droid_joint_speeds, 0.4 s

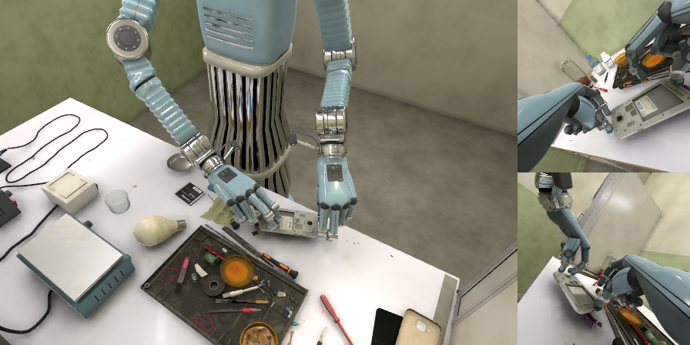R joints 57 5 -110 61 -93 -32 172, 377 283 57, 3 52 -85, 35 79 50, 35, tips 16 63 127, 25 115 127, 6 115 127, -9 63 72, -20 61 63. L joints -28 10 15 118 1 -46 22, 309 405 44, 0 1 -100, -85 -52 0, 20, tips 17 -73 127, 25 -108 127, 7 -109 127, -9 -63 71, -21 -60 63. Torso joints 482. Camera 772 489 679, -60 -34 -72, -51 86 2

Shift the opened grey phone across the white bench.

[0.01, 0.01, -0.02, 0.01, 0.02, -0.01, 0.00, 0.81, 0.000, 0.000, 0.000, 0.000, 0.000, 0.000, 0.000, 0.000, 0.000, 0.000, 0.000, 0.000, 0.000, 0.000, 0.000, -0.06, -0.04, -0.04, 0.04, -0.11, 0.02, 0.11, 0.83, 0.000, 0.000, 0.000, 0.000, 0.000, 0.000, 0.000, 0.000, 0.000, 0.000, 0.000, 0.000, 0.000, 0.000, 0.000, 0.000]
